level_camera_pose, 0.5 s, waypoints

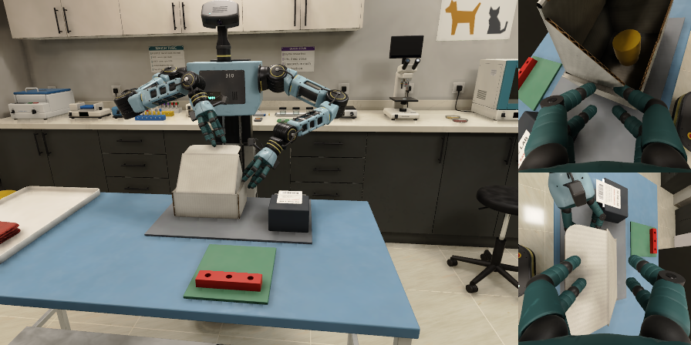R -152 271 1124, 36 80 -47, -12 -46 -88, 64, tips 18 -40 131, 19 40 131, -19 40 131, -19 -36 130. L -46 416 1090, -61 66 -44, -28 34 90, 23, tips 19 19 131, 19 -19 131, -19 -19 131, -19 19 131. Base. Camera 514, -1 33 94, 100 2 0
R462568531536580453488454412064t500500500i500500500m500500500r500500500 L489604522439566456472534590023t500500500i500500500m500500500r500500500 B500500500

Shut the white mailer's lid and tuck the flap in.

R461585523540590483487488402064r500489501 L489604522439566455471534589023t499499501 B500499500
